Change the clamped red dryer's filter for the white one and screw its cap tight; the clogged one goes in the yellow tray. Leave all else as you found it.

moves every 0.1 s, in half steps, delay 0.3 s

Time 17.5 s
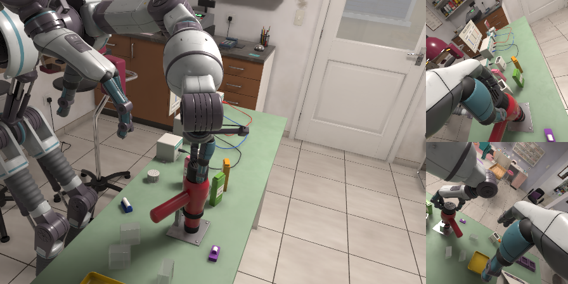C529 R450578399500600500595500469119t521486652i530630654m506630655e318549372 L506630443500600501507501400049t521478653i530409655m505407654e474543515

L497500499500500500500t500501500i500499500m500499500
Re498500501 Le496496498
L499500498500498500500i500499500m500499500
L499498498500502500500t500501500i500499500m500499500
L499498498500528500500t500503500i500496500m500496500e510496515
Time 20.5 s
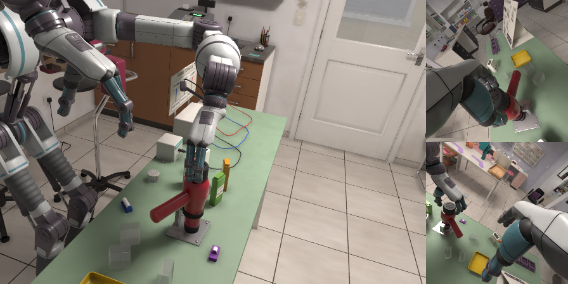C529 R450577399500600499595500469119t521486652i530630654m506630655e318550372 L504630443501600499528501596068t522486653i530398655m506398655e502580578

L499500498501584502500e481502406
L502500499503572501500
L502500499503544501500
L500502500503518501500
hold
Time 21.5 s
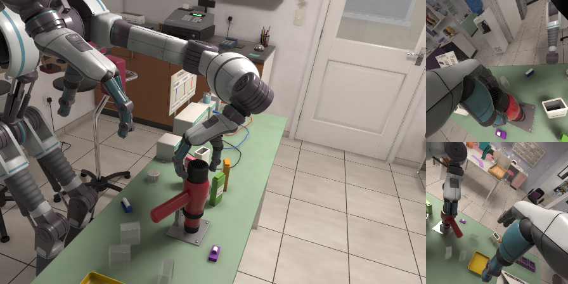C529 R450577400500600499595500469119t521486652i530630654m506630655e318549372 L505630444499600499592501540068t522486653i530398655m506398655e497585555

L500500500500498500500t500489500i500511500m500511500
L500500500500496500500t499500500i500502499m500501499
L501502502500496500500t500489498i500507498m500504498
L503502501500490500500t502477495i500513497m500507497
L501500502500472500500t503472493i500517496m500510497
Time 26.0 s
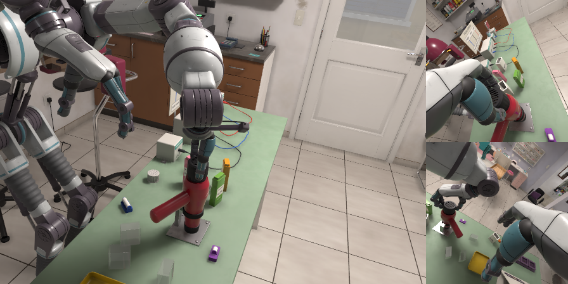C529 R450577399500600499595500469119t521486652i530630654m506630655e318549372 L506628443500600501507501400049t520477653i530409654m506407654e475543516

Rt500511500i500490500m500489500 L502424515500552500500e537486559
Rt500510500i500490500m500489500 L514436548500562500500e555482595
R502500503t500510500i500490500m500489500 L525462581500570500500e561468627
R518510514t500511500i500489500m500489500 L533480609498576501500e559454654
R538518531t500506500i500491500m500495500 L534484623498578501500e549450672
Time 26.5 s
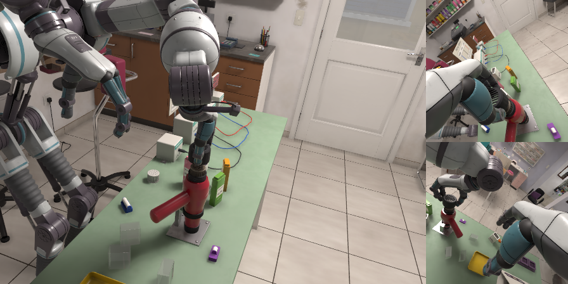C529 R450577399500600500595500469099t522498653i530617655m506618654e318549372 L506613444500600500473501404049t520477653i530409654m506407654e482537529

R556528548t500505500i500497500m500495500 L531488622500574500500t504470493e538460677
R567538557t500501500m500499500 L529496614501568502500e527478667
R577540558500498500500t500509500i500496500m500496500 L530490604498566501500e514482666
R581546558t500501500i500498500m500498500 L532494605499568503500e505494678
R583546561t500504500i500498500m500498500 L532492607500570500500e496508689
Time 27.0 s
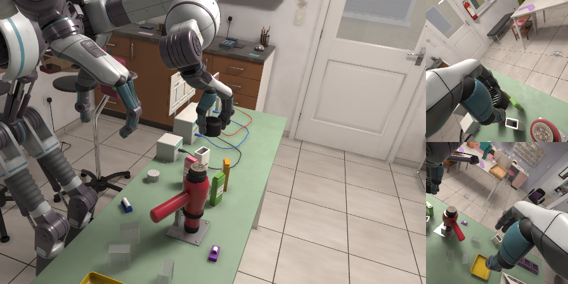C529 R459582406500600499595500469076t522510653i530605655m506606654e327528376 L513608473501600500418501443049t521477653i530409654m506407654e492527573

R582544567501498497500t500499500 L531492610498568501500e485522691
R581544570 L529490611498566501500e472532690
R582550567t500499500 L527492596498558501500e465534663
R582562564 L523496575498546501500e467536624
R581570558501498497500 L515496543498528501500e477524576
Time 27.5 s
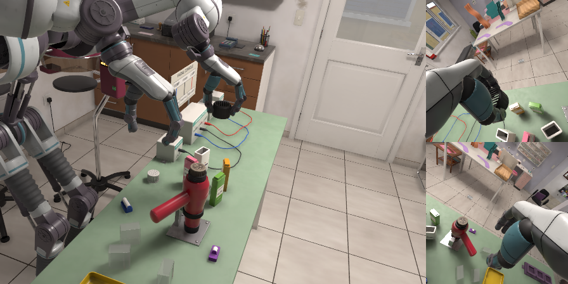C529 R480594423499600499596501471069t522514653i530603655m506604655e356507385 L521606501501600501400501502049t521477653i530409654m506407654e489529620

R575574552 L507500515e490510532
R560566543e596532511 L502502499499502503500t504470493
R543554532e566560485
R525532517e536556478
R510510505 L499496498
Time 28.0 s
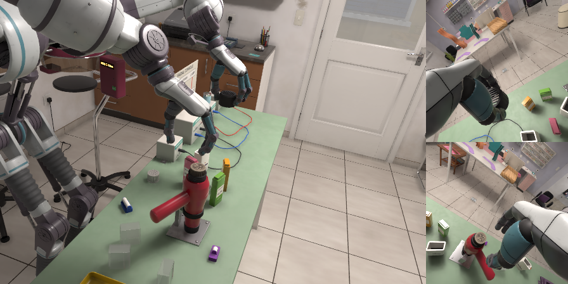C529 R500611440499600499596501472070t522513653i530603655m506604655e388505394 L524605515501600500405501531049t521477653i530409654m506407654e484534638

R501498502
hold
hold
hold
L502502499
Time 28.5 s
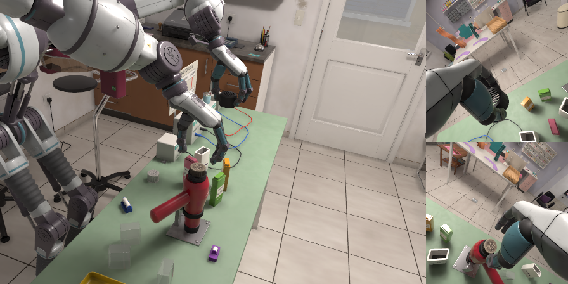C529 R504616443500600499596500472070t522513653i530603655m506604655e392512391 L524605515500600500405500531049t522477653i530409654m506407654e484534638

R501502497 L502502499
hold
hold
R505526497t500501500m500499500e509538480
R507552493t500504500i500496500m500496500e516560473
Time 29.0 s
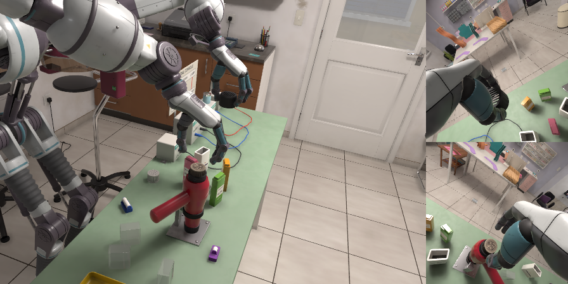C529 R505616443500600499596500472070t522513653i530603655m506604655e392513391 L524605515500600500405500531049t522477653i530409654m506407654e484534638

R506566491t500505500m500495500e521552480
R502556496t500505500i500496500m500495500e518532491
R501530502t499500500i500499500m500499500e510514496
Rt500507499i500495499m500498499e503508498
Rt499500500i500498500m500498500
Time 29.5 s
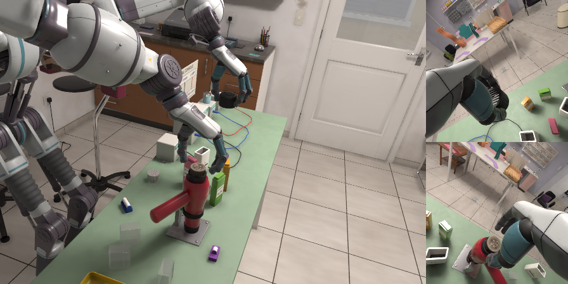C529 R506627442500600499596500472063t522517653i530599655m506600655e396522387 L524605515500600500405500531049t522477653i530409654m506407654e484534638

Rt500502500i500498500
Rt501509499i500494499m500495499
Rt501500500i501500500m500499500
Rt500501500i500498500m500498500
Ri500496501m500496501
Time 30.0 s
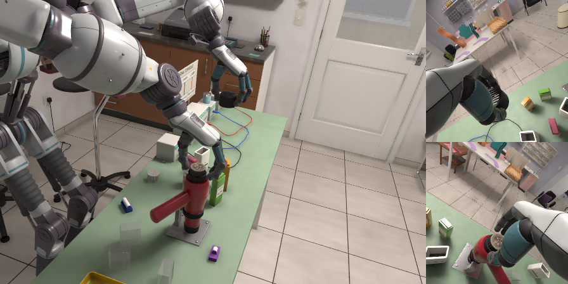C529 R506629442500600499596499472056t521520653i530596655m506597654e397523387 L524605515500600500405500531049t522477653i530409654m506407654e484534638

Rt499499500i500491500m500492500
Ri500489500m500489500
Rt500499500i500494500m500489500
Ri500499500m500495500
Ri500501500m500495500
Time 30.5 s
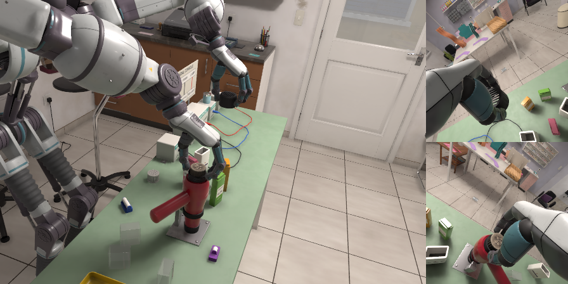C529 R506629442500600499596499472046t521522653i530588655m506589654e397523387 L524605515500600500405500531049t522477653i530409654m506407654e484534638

Rt500507500i500494499m500499499
Ri500494499
Rt500507500i500493499m500498499
Rm500497500
hold
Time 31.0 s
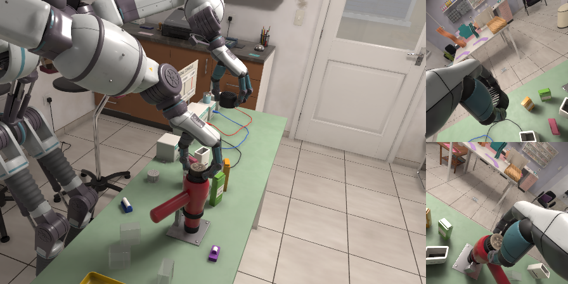C529 R506629442501600499596499472038t521524653i530584655m506582654e397523387 L524605515500600500405500531049t522477653i530409654m506407654e484534638

R498492501t501505499m500497499
R498472501i500494499
R495448496t501509499i500492499m500495499
R490430487500504500500i499491498
R472438466500512500500t501511498m500496499
R446468432501524502500t501513498i499491498
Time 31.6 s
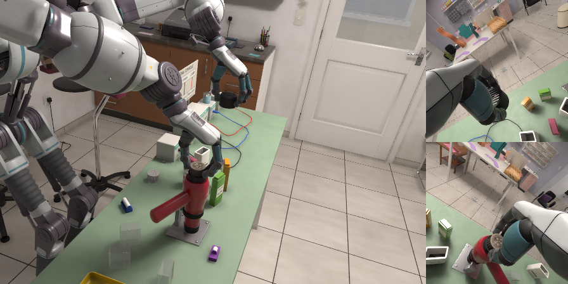C529 R506625442500600499596500472036t521525653i530582655m506581654e394521387 L525605515500600500405500531049t522477653i530409654m506407654e484534638

R427492406501532502500t501514498
R422502398500534500500t501515498i500490498m500496499
R422500398498534501500t502515497i500489497e404534463
R421500401498534501500t502516497e403542466
R422500402498534501500t502517497i500488496m501495498e404546471
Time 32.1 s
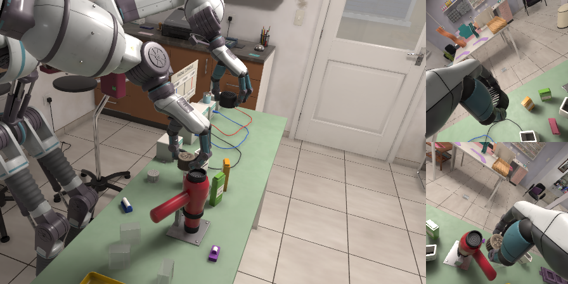C529 R494615426501600500589500455035t521525653i530581655m506580654e374521380 L524605515500600500405500531049t522477653i530409654m506407654e484535638

R421502403499534503500t502518497i499487496e407552476
R422512402499534503500t502519496m501494498
R425528403498532504500
R432552410497530502500t502521496i500486496m500494498
R441576424498526501500
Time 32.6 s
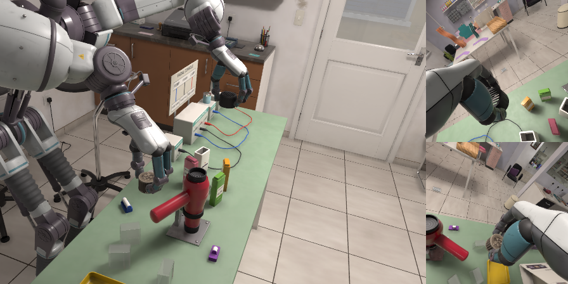C529 R473615400501600501571500430035t521525653i530581655m506579654e348535372 L524605515500600500405500531049t522477653i530409654m506407654e484535638

R452594438498522501500t503522495i500485495
R462604451497516502500t503523495i499484496m500493498
R473606465497512502500t503524494i499484495m500493497
R483606480498508501500
R489604490t503526494i499482494m501492497
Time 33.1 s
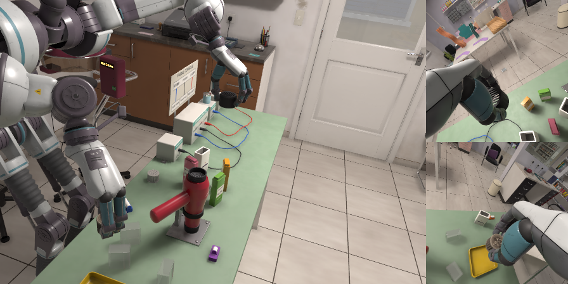C529 R458633380500600500553500415034t521525653i530581655m506579654e335553368 L524605515500600500405500531049t522477653i530409654m506407654e484535638

R495602496
R499590498t503528493i499481494
R498574501
R498548501t504530493i500480494m500491497
R500520500
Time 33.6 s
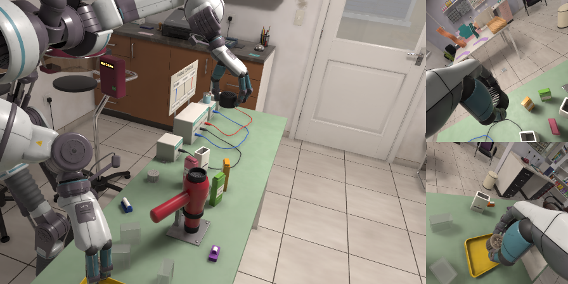C529 R455661375499600499549500413034t521526653i530581655m506579654e344554367 L524605515500600500405500531049t522477653i530409654m506407654e484534638

hold
Rt503524494i499483494m501493497
Rt503520496i498485495m501494498
hold
hold
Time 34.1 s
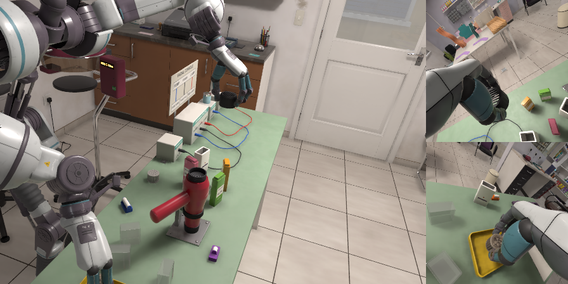C529 R455669375500600499549500413033t521526653i531581655m505579655e348554367 L524605515500600500405500531049t522477653i530409654m506407654e484534638

hold
R498498501
hold
hold
hold
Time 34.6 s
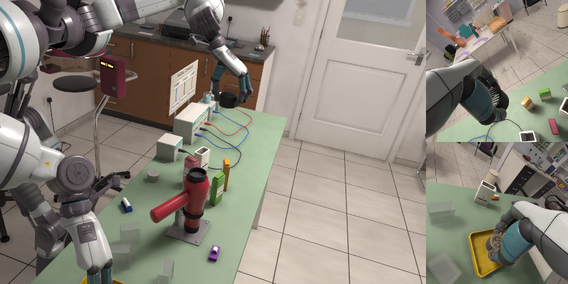C529 R455669375500600499549500413034t521525653i530581655m506579655e348554367 L524605515500600500405500531049t522477653i530409654m506407654e484535638

R497522495
R492544491 Lt504469493m500510498
R492550491
R497540495
R499522498
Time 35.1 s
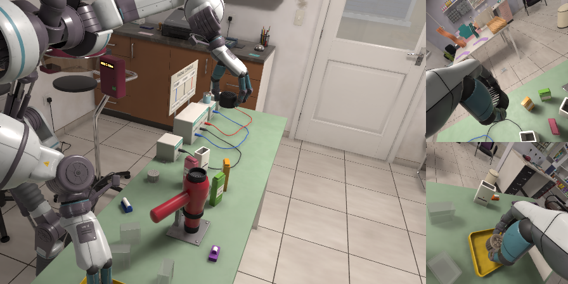C529 R454672375500600499549499413034t521525653i530581655m506579655e349555367 L524605515500600500405500531049t522477653i530409654m506407654e484535638

hold
R498504501t502525494i500483495
Rt503528493i500481494m500493497
Rt502523495i500485496m500494498
R500502500t501507499i499495499m500498499
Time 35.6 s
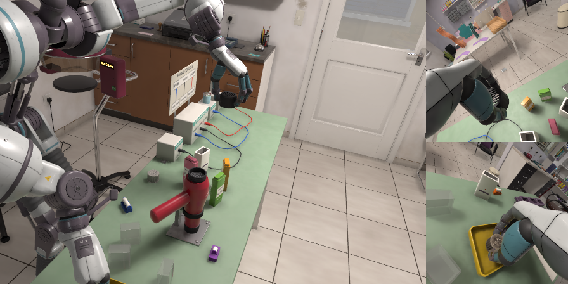C529 R454678374500600499549499413034t521525653i530581655m506579654e352556367 L524605515500600500405500531049t523477653i530408654m506407654e484535638

R500500500t500499500i499500500m501500500 Lt502470493m501510498
Ri499501500m500501500
R500500500t500499500m500501500
Ri500501500m500502500
R500494500t500498500i500503500m500503500
R500470500t500495500i500509499m500510500
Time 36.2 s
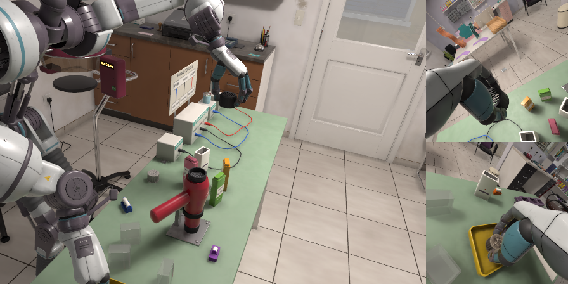C529 R453678374500600499549499413038t521523653i530583655m506580655e351556367 L524605515500600500405500531049t523477653i530408654m506407655e484535638

R501440502t500492500i500513499m500514500
R500406500t500493500i500512500m500514500
R500384504t500497500i500507500m500508500
R504378521500492500500t500501500i500502500
R507388545501484502500e451510505 Lt501470493
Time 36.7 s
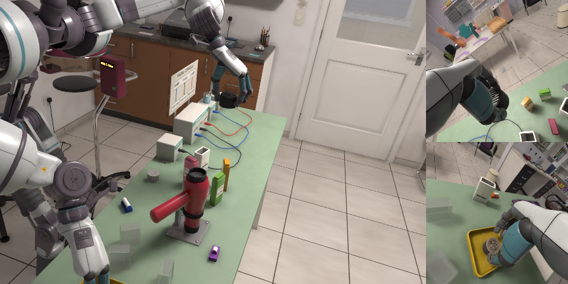C529 R454666374500600499549499413058t521516653i530595654m506594655e343556367 L524605515500600500405500531049t523477653i530408654m506407655e484535638

R512420580501470502500t500503500
R515454611501460502500
R517478626500454500500
R516494631500452500500
R516502631501452502500
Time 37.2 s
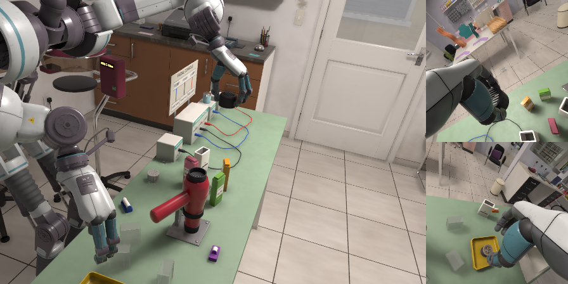C529 R455642390500600499565499424059t521518653i530597655m506597655e334556368 L524605515500600500405500531049t522477653i530408654m506407655e484535638

R516502631503452501500e567452505
R517502633503452501500e571454505
R517502633503452501500
R516502634503450501500
R517500633504450500500
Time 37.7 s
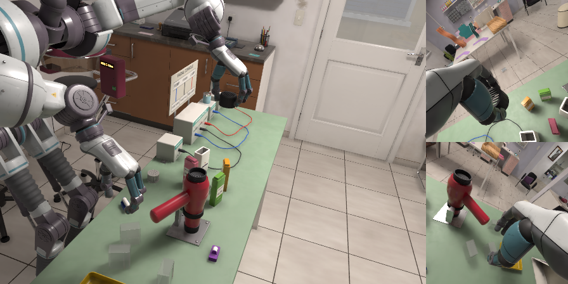C529 R459641424500600498591499458058t521519653i530597655m506597655e350542370 L524605515500600500405500531049t522477653i530408654m506407655e484534638

R516502634504452500500
R514502632503452501500
R516502631503452501500
R517502633504452500500
R517502633504450500500
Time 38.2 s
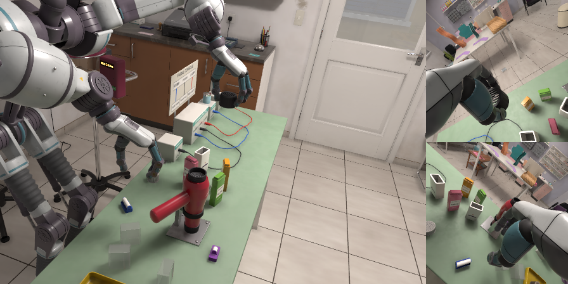C529 R463641458500600498600500501058t521519653i530597655m506597655e377530377 L524605515500600500405500531049t522477653i530408654m506407655e484534638

R516506631503452501500e609510543
R514526621503456501500e606542533
R511552601504462500500e594580519
R509580567504474500500e576602509
R503596536504488500500
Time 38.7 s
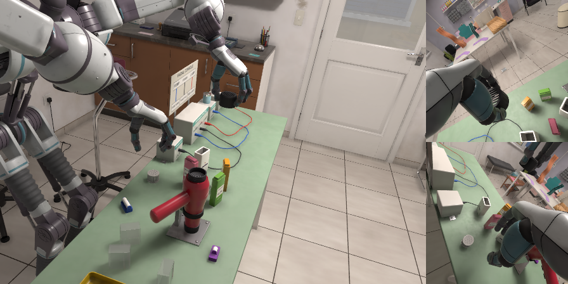C529 R466643492500600498591501542058t521519653i530597655m506597655e406528390 L524605515500600500405500531049t522477653i530408654m506407655e484534638

R500588514
R499566506502498499500
R498538501
R498514501
hold
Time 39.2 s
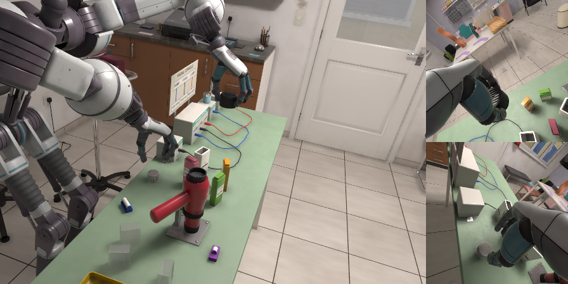C529 R468663502500600499585501553058t521519653i530597655m506597655e420549392 L524605515500600500405500531049t522477653i530408654m506407655e484535638

hold
R498520501
R498538504
R498548504
R501548502
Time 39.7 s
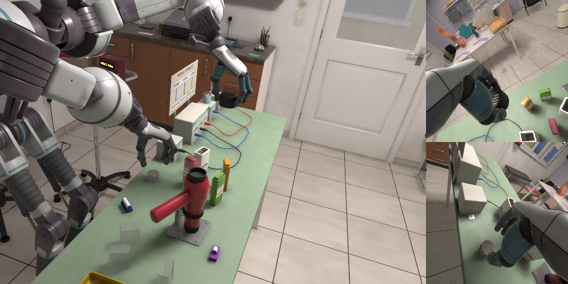C529 R467666502500600499585500553058t521519653i530597655m506597655e421552391 L524605515500600500405500531049t522477653i530408654m506407655e484535638

R500544500
R498536501
R498520501
R500508500
hold
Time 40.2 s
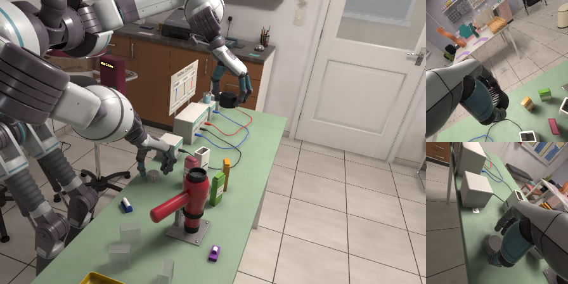C529 R467678502500600499585500553058t521519653i530597655m506597655e424563392 L524605515500600500405500531049t522477653i530408654m506407655e484535638

hold
Rt500502500i500498500m500498500
Rt500505500i500495500m500495500
Rt500509500i500492500m500491500
Rt500511500i500490500m500489500
Rt500511500i500489500m500489500
Rt500510500i500490500m500495500
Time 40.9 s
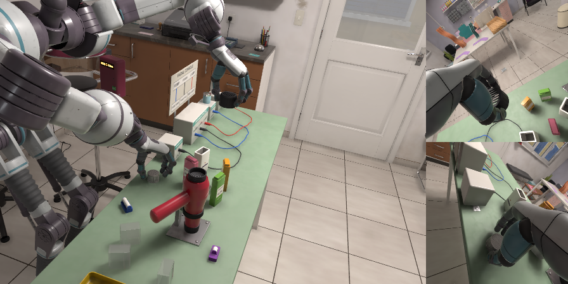C529 R467679502500600499585500553049t521523653i530593655m506592655e424564392 L524605515500600500405500531049t522477653i530408654m506407655e484535638

Rt500500499i500499500m500499500
Rt501511497i500494498m500497498
Rt502522494i500487496m501493497
Rt503530491i500481494m501491496
R500496500t503528492
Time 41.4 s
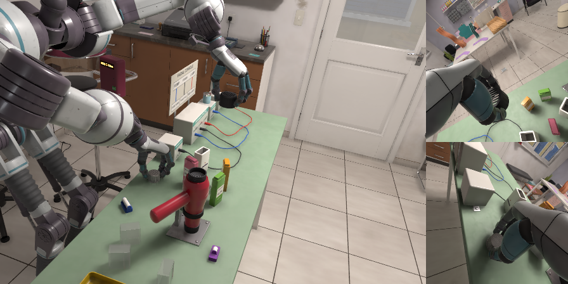C529 R467679502500600499585500553036t521529653i530586655m506585655e424564392 L524605515500600500405500531049t522477653i530408654m506407655e484535638

R500474500t503529492i499481495m500490497
R500446500
R501414502
R500392500e472406496
R503380498500502500500e455418488 Le500494500
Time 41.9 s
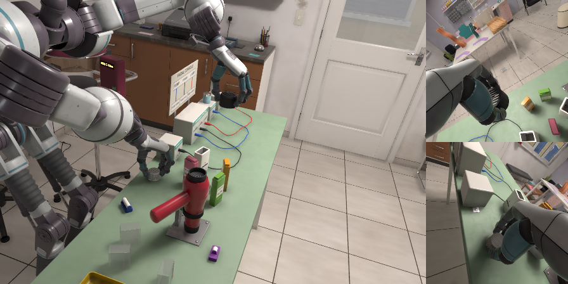C529 R467673502500600500585500553033t521531653i530585655m506584654e423560391 L524605515500600500405500531049t522477653i530408654m506407655e484535638

R506378491500504500500e450418491
R513386475500508500500e439438482
R527390460500516500500e431448477
R539404438500524500500e429448481
R547420424499530503500e434452485
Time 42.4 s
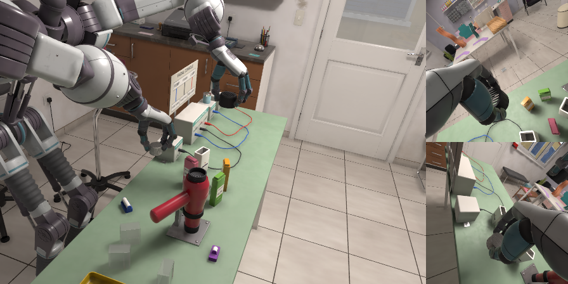C529 R468644500501600500586499550033t521531653i530585655m506584654e411539388 L524605515500600500405500531049t522477653i530408654m506407655e484535638

R554428417498532501500e439460486
R556432413500534500500e447468491
R558444407500536500500e457480492
R559454406498538501500e470488493
R560470404497538499500e481494496
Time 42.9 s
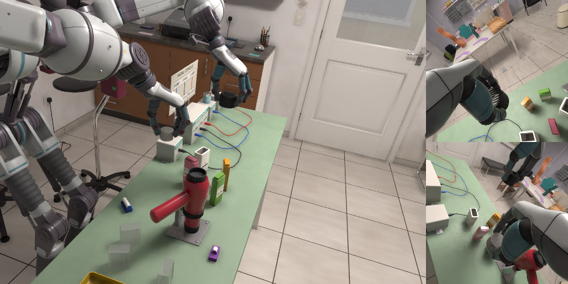C529 R481622481500600500597500526033t521531653i530585655m506584654e394528383 L524605515500600500405500531049t522477653i530408654m506407655e484535638

R562482402497540499500e492498498
R562490402497540499500
R560502404497538499500
R552520418497532499500
R540538435497526499500
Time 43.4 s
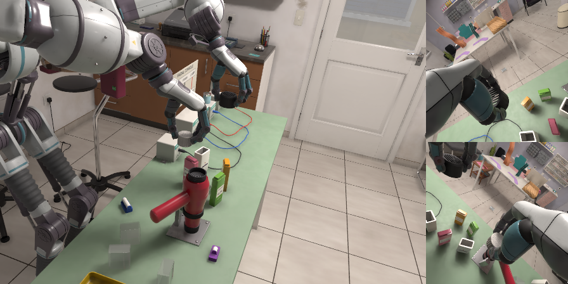C529 R497614456500600500600500491033t521531653i530585655m505584654e389527382 L524605515500600500405500531049t522477653i530408654m506407655e484535638

R523548462497516499500 Lt501470493m502511497
R509548485e516526495
R502530499
hold
R500500500
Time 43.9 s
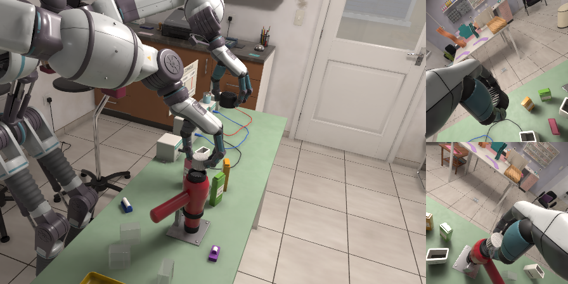C529 R506622442499600500596501472033t521531653i530585655m505584654e393531382 L524605515500600500405500531049t521477653i530408654m507407655e484535638

hold
R500502500
R497502502
R493502504
R493504504
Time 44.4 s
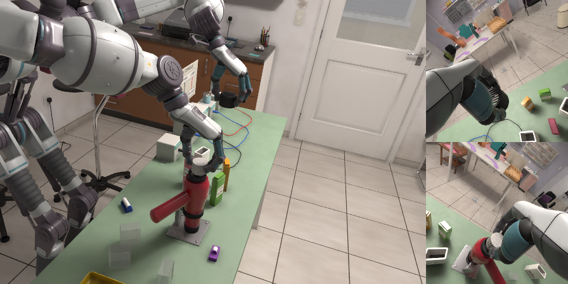C529 R506624442500600499596500472033t521531653i530585655m505584654e394532382 L524605515500600500405500531049t521477653i530408654m507407655e484535638

R497508502 Lt503470493m500511497
R500510500
R500508500
R500506500
R500506500
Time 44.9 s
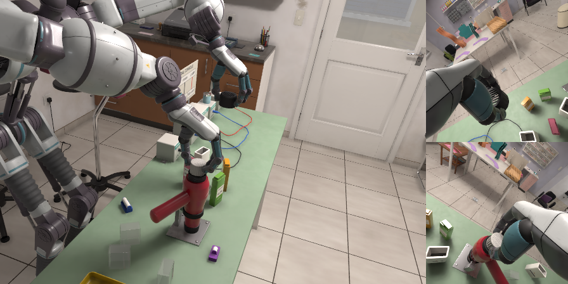C529 R505625442500600499596500472033t521531653i530585655m505584654e394532382 L524605515500600500405500531049t521477653i530408654m506407655e484535638

R500504500
hold
hold
R500506500
R500512500
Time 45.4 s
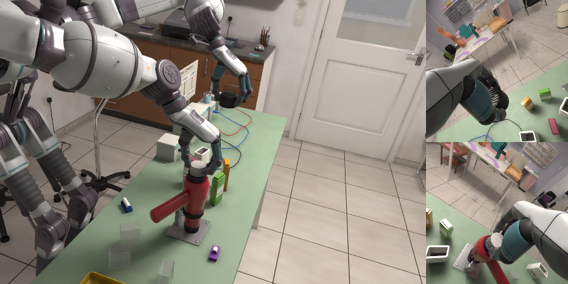C529 R505627442500600499596500472033t521531653i530585655m505584654e394533382 L524605515500600500405500531049t521477653i530408654m506407655e484535638

R500512500
R500510500
R500508500
hold
Lt504470493i498518497
hold
